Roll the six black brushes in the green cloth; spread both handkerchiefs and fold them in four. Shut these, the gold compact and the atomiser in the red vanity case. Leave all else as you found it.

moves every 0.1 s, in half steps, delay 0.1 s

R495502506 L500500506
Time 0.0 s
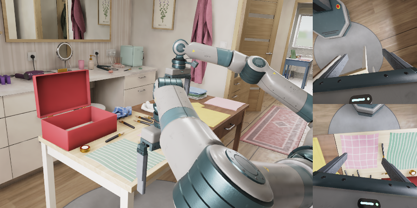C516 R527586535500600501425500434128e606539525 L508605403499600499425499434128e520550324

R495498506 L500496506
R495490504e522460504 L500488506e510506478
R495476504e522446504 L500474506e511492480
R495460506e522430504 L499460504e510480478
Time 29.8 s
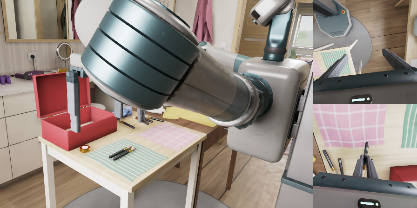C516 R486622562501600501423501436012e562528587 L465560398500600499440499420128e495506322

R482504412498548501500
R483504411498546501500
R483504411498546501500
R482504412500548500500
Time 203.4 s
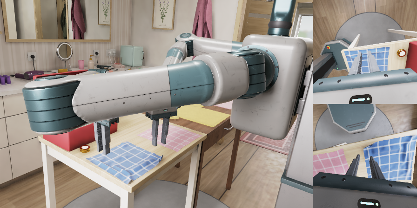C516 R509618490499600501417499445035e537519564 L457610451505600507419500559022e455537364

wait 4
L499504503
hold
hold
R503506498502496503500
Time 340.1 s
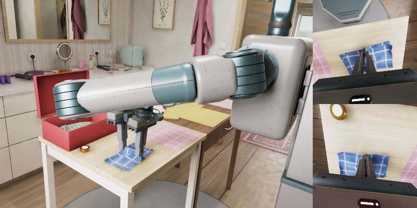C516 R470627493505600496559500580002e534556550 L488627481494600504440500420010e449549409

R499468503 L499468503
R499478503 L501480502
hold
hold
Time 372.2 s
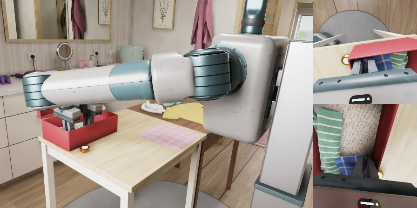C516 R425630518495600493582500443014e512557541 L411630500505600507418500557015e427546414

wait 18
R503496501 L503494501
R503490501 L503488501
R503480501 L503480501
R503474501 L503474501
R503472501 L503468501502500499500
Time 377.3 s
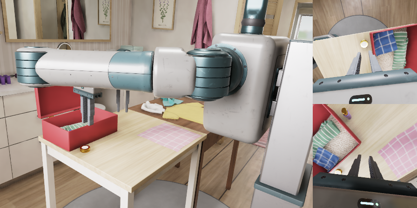C516 R465601540500600500599500512028e540543577 L432603497500600500420500560028e424529413

R576510530499452498500 L564508518500500500500
R574510531500452500503 L564508518500500500503
R574510531500452500500 L562508519
R574510531500452500500 L562508519
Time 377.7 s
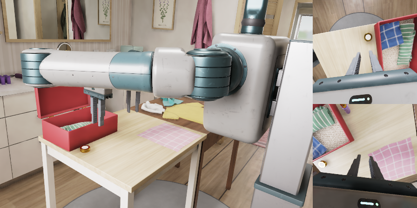C516 R477602545500600500592500539031e551543583 L442604499500600500420500560031e425531417

R574510531499452498500 L561508518e508496535
R574510531499452498500 L562508519
R574508531499452498500 L561508518
R574508531500452500504 L561508518500502500504
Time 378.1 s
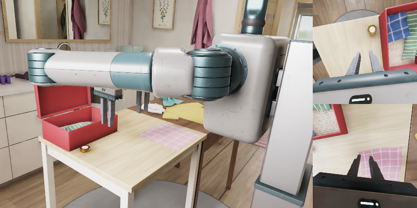C516 R489604550500600500578500563031e562544589 L452605503500600500420500560031e426531422

R574508531500450500500 L563510517
R573510529500450500500 L564508518
R573510529500452500500 L562508519
R573510529499452498503 L562508519500500500503
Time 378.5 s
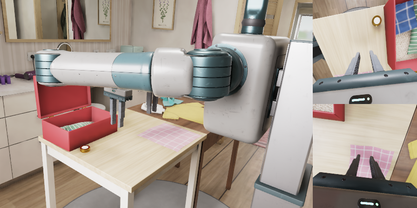C516 R501605555500600500557500582035e575543593 L462607506500600500420500561035e428532428

R574512531499452498500 L560510519
R572516527499452498500 L560514519
R565518523500452500500 L558516520
R555520519500452500500 L558518520
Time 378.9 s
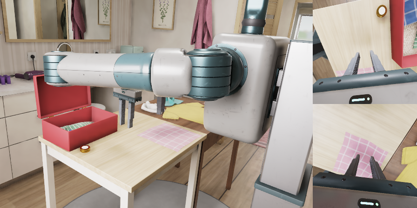C516 R513607559500600500532500595038e588543595 L472608509500600500420500561038e431534435

R547520517500452500500 L555520522
R545524514500450500500 L553522523
R544526512500450500500e544494502 L552524521
R544526512500452500500e544490502 L552526521
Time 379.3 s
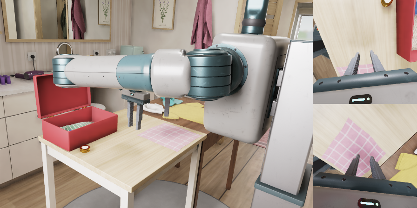C516 R520610562500600500504500600038e597543596 L481611512500600500420500561038e434537442

R542524513500452500500 L552526521
R542526513500452500500 L552526521
R541526512500452500500 L552524521
R542526513500452500500 L552526521
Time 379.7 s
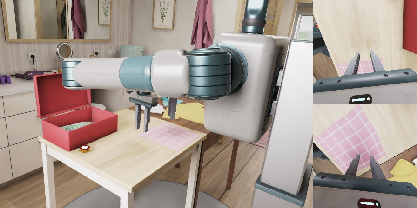C516 R527614564500600500476500597038e605542596 L489615516500600500420500561038e439540448

R543526511500452500500 L552526521
R544526512500452500500 L552526521e528508539
R543526511500450500500 L550524522
R541526512500452500500 L550524522
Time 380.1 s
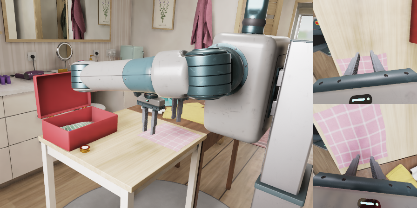C516 R534619566500600500450500587038e612542596 L498620520500600500420500561038e444543455

R541526512500452500500 L552524521
R541526512500452500500 L551524520
R535522511500458500500 L544522517
R529516508500468500500 L533518514
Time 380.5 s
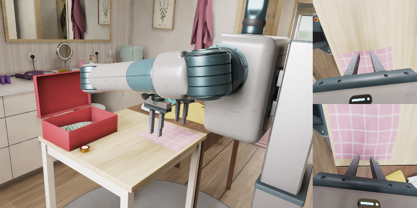C516 R541623569500600500428500569038e619542595 L506623523500600500420500561038e449546461

R517510504500480500500 L520510509
L509506503
hold
R501502497500500500500
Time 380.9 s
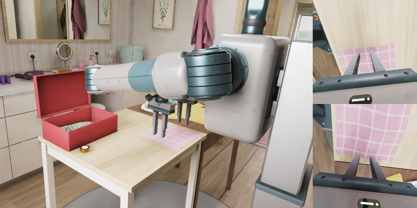C516 R544624569500600500420500561038e623541594 L509625525500600500420500561038e452547464

hold
hold
L501500497
hold
R500500496 L497500495
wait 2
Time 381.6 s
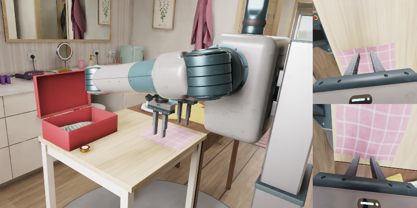C516 R544625569500600500421500561038e623542594 L509625525500600500420500561038e452548464

hold
hold
R499508498 L501508497500502500500
R499516498 L499518498
R496528498 L499528498
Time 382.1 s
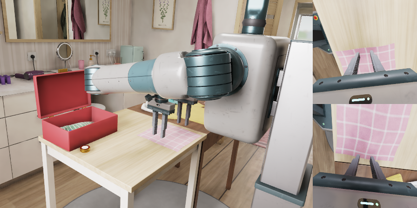C516 R543625569500600500421500561038e623542594 L509625525500600500421500561038e452548464

R496532498 L500534500
R497532499e491504501 L500532500
R500528500 L500528500
R500520500 L500520500
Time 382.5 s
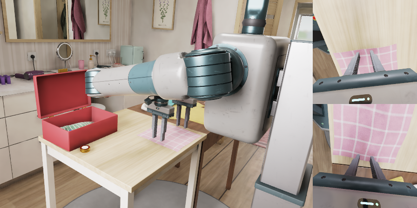C516 R543629569500600499420501561038e621544594 L509630525500600500421500561038e453551464

R501514497 L501516497
R501510497
hold
hold
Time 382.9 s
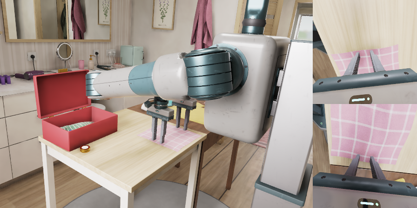C516 R543632569500600500421500561038e621544594 L509633525500600500421500561038e453552464

hold
hold
R501502497 L502504499
R501506497 L502506499
R501508497 L502508499
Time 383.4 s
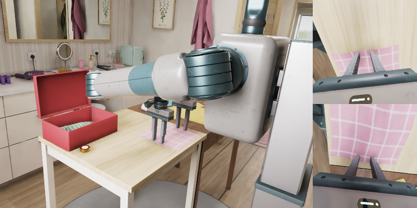C516 R543632569500600500421500561038e621544594 L509633525500600500421500561038e453552463

R502508499 L501508497
R502510499
R502508499500500500490 L500508500500500500491
R502508499500500500490
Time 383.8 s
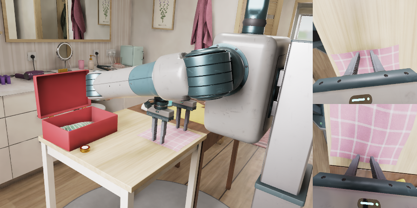C516 R543633569500600500421500561038e621544594 L509633525500600500421500561038e453553463

hold
R502508499500500500503
R502506499500500500496 L499506498500500500495
hold
